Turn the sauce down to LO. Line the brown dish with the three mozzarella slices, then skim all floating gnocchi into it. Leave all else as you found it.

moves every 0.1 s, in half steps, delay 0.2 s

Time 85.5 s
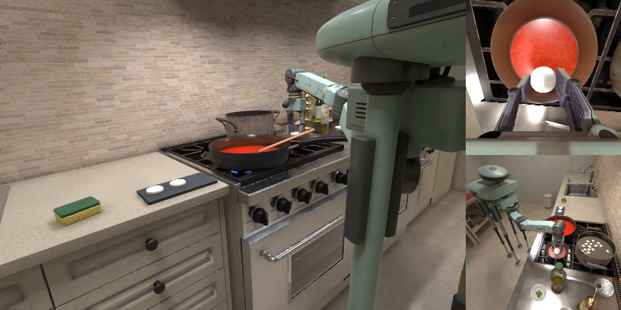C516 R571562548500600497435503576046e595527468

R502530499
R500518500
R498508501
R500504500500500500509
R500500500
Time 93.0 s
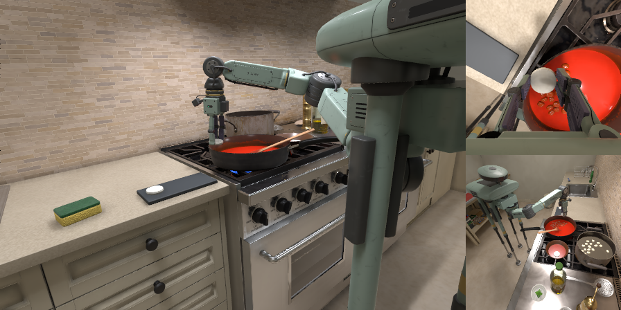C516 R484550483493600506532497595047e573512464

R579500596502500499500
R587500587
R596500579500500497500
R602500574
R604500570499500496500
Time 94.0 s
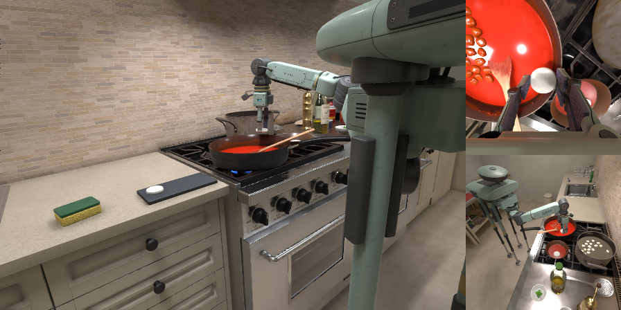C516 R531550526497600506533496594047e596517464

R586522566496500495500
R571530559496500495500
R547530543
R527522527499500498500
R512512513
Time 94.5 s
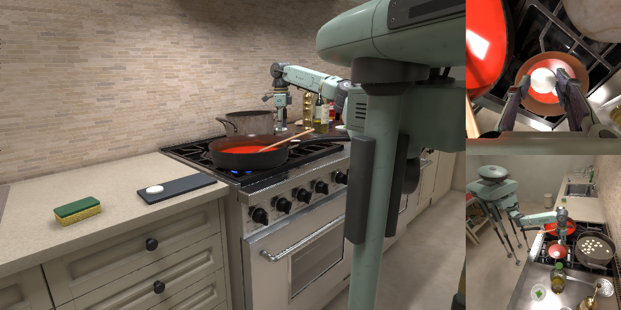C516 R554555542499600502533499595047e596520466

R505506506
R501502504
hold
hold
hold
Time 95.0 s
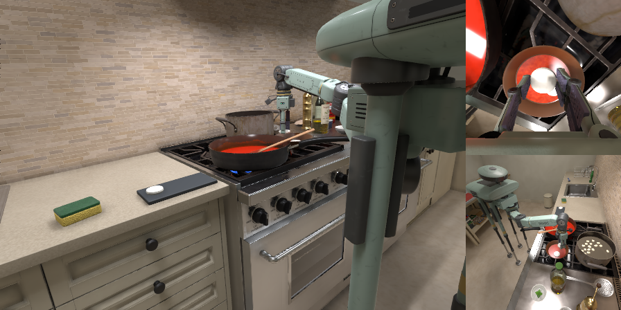C516 R557557545499600501532499595047e595522467

R500510500
R500520500
R500538500497500500500
R500548500
R500550500
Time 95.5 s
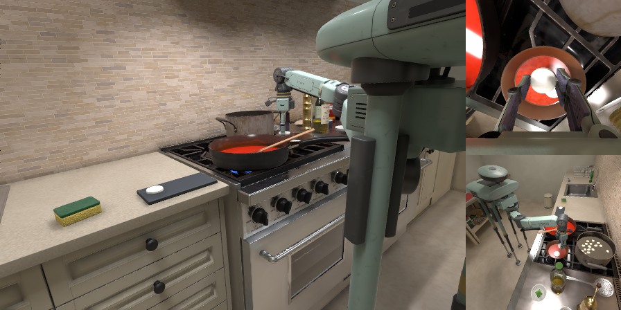C516 R556560545500600502532499595047e595523467

R502542499
R502530499
R500518500
R500508500
R500504500499502498508
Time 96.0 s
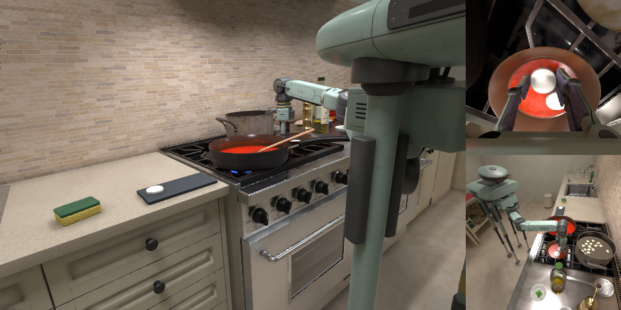C516 R557570545500600500532500595047e599528468

hold
R500500500500500500500
R500500500
R500498500
R500490500
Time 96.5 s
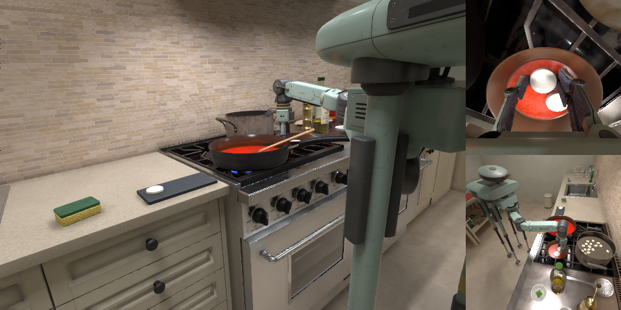C516 R557571545500600500533500594055e599529468

R499478498
R496460498
R492444493503502500500
R480428483506508501500
R466424468510514503507
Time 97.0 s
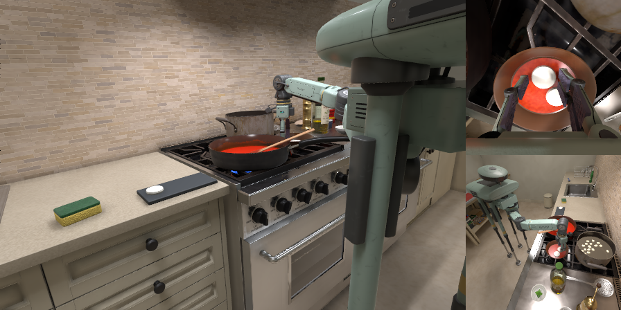C516 R556565545500600500533500594055e598527467

R442432448510518503500
R424452432508518504500
R412476421504516505500
R405492416501514504500
R404500414500512503500
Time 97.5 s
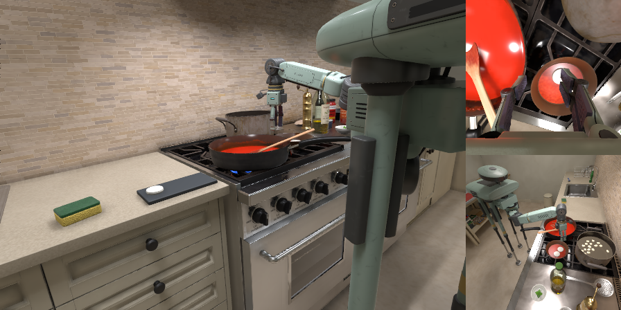C516 R543549533498600508545494589062e600517464

R400500412498512504500
R400500412499512506500
R401502414499512506500
R402502411499512506500
R403500413498512504500
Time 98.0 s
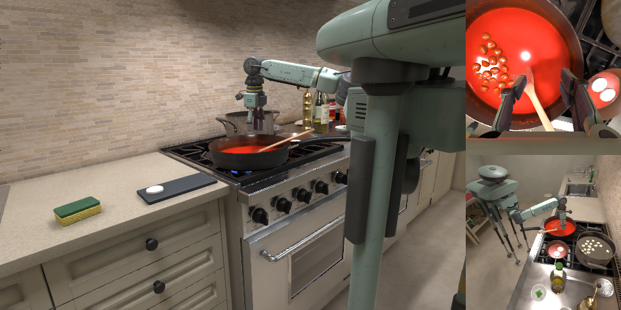C516 R518549511496599509555494583062e597513463

R402498411498512504500e444492504
R402500408498514504500e436498505
R407500407498516504500e433514510
R411500404495516504500e426512505
R411500404494516502500
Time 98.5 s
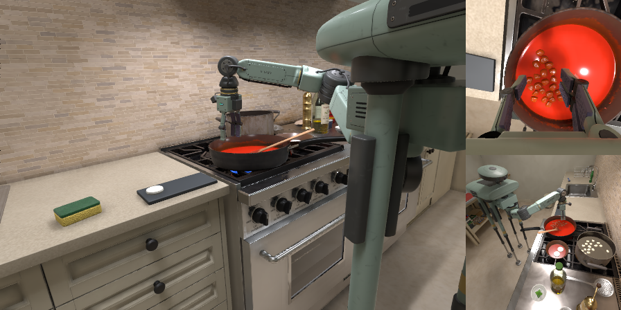C516 R493549487494599509565497576062e584511463

R413500403496516501500
R413500403494516502500
R413500403495518504500
R413502403495518504500e410512482
R414506404496516501500e403522480
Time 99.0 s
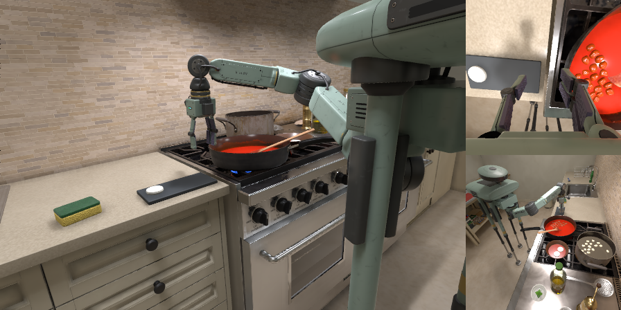C516 R470549462494600506575501566062e563510461

R417520412493514498500e404520471
R420530420495512496500e410514462
R426540423496510495500
R432544431495508494500
R451536451496506495500
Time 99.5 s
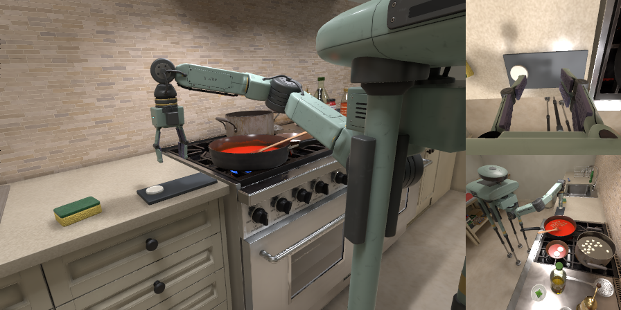C516 R448553439496600502584502555062e539513454

R470522470498504497500
R486510485
R492504493
hold
hold
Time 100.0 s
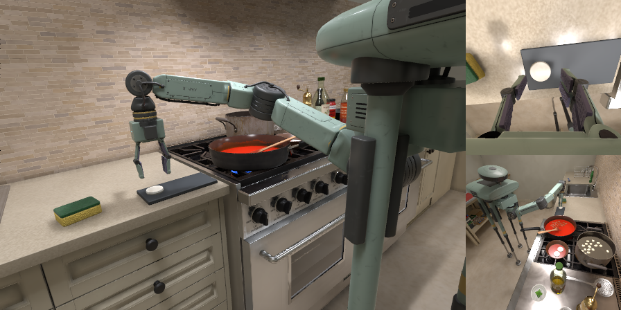C516 R439560429500600500586500551062e526517447

hold
R500512500
R497524500
R496540498
R495546496
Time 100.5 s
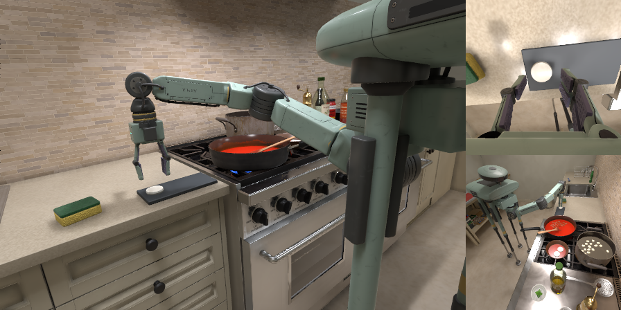C516 R438562429500600500586500551062e525518447

R496544498
R497534500
R500520500
R500508500500500500484
hold
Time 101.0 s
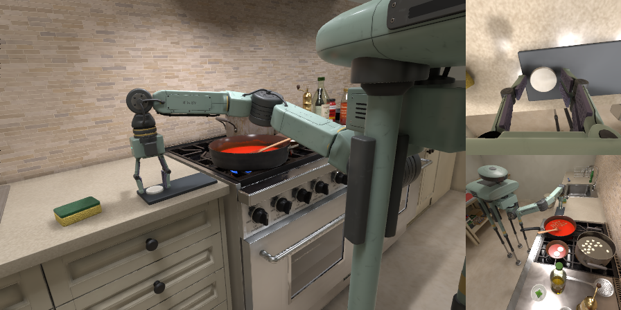C516 R437572429500600500586500551062e525523448

hold
hold
hold
hold
hold
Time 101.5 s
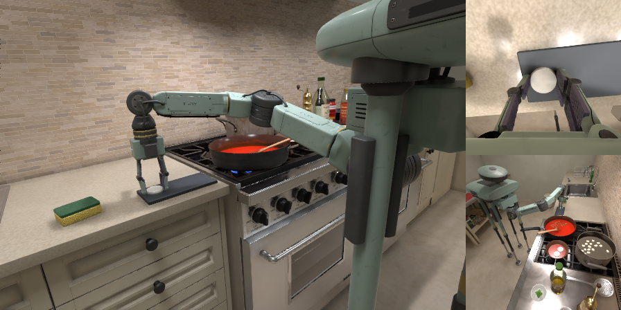C516 R437572429500600500586500551047e525523448

R500492500
R501482502
R508460507500502503500
R516442515
R534428529501504504500
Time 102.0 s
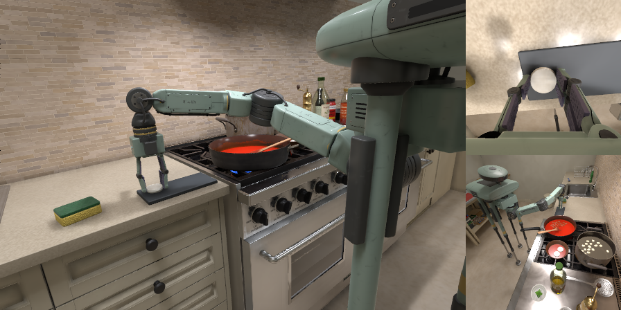C516 R438570429500600500586500551047e525522448

R551422542503506508500
R567428560503508508500
R576446568504508505500
R582472581502508503500
R586490586503508500500
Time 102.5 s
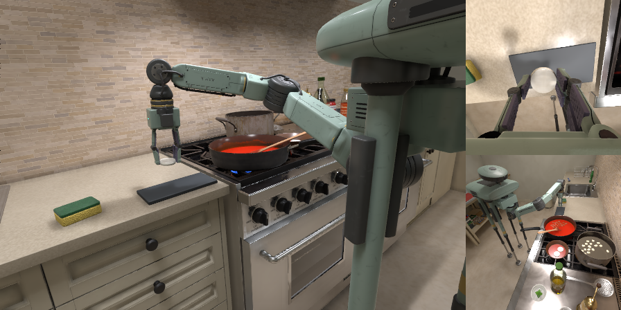C516 R450552440494600502588504547047e537513453

R591498592502506499500e592508537
R589500591502506499500
R591502592502506499500
R587500590502506499500
R588500592503506500500
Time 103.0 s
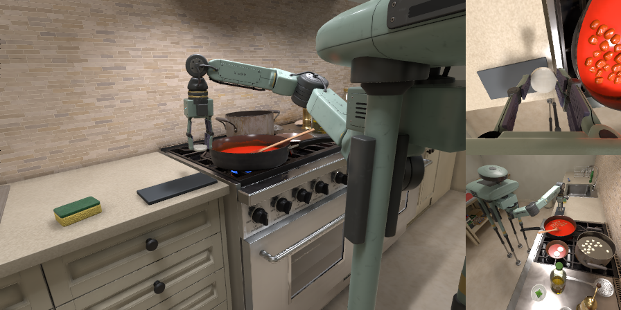C516 R473549462493600505591504541047e562512462

R592500594503508500500
R593500588502508499500
R595500584500508497500
R600500578500506497500
R606500576499506496500
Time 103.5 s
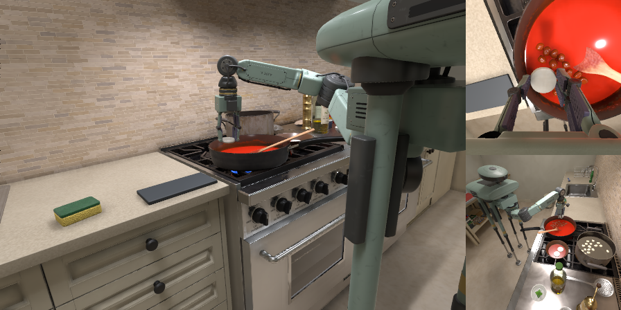C516 R496549485493600507593504536047e583514465

R604500570499508496500e562512494
R604500570498508497500e560516493
R606502569498508497500
R607500570498508497500
R606500569499506496500
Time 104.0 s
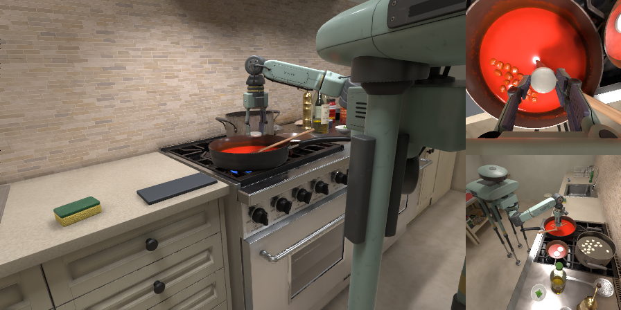C516 R523549505496600506595503530047e601517463

R608500572498506497500
R603504568498508497500
R599512566498508497500
R592524564498508497500
R576534556496506498500
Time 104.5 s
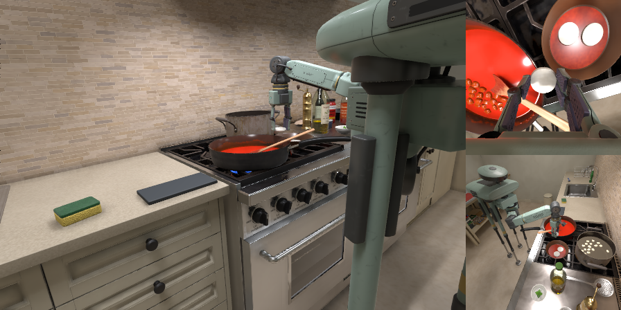C516 R551550523498600503597501523047e611519461

R553532541496506498500
R529524523
R512512513
R505506506
hold
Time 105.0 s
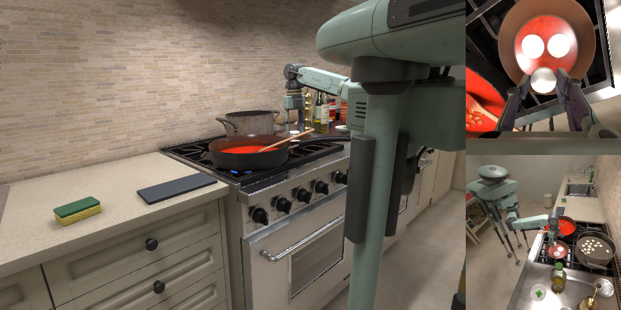C516 R566557533499600500598501519047e613523461

hold
hold
R500508500
R500520500
R500536500
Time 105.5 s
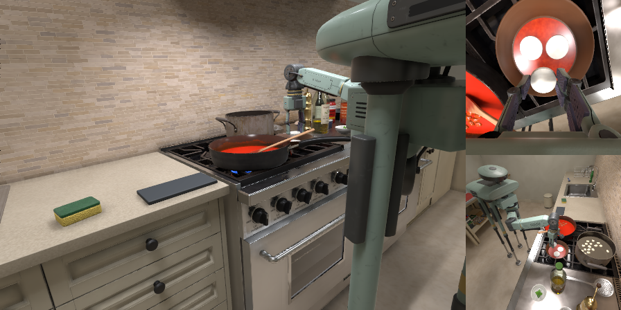C516 R566557534500600500598500519047e613523461

R500548500
R500552500
R500544500
R500530500
R500518500
